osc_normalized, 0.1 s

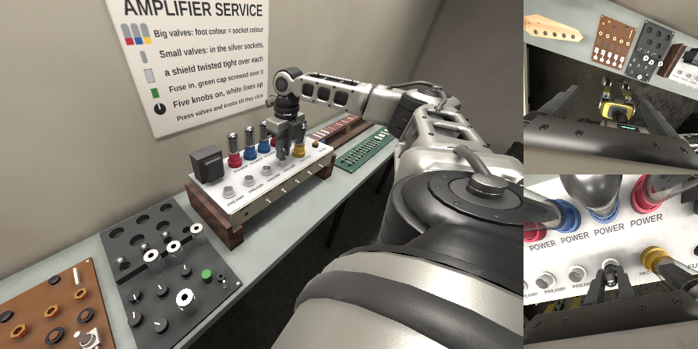R 409 -507 163, 0 0 -100, -9 -100 0, 21. L 374 154 578, 0 0 -100, 0 -100 0, 110. Base. Head -48 38. Camera 98 -64 497, 53 -59 -61, -74 -67 0

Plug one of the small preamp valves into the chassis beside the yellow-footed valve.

[0.000, 0.000, 0.000, 0.000, 0.000, 0.000, 0.35, 0.000, 0.000, 0.000, 0.000, 0.000, 0.000, -1.00, 0.000, 0.000, 0.000, 0.000, 0.000]
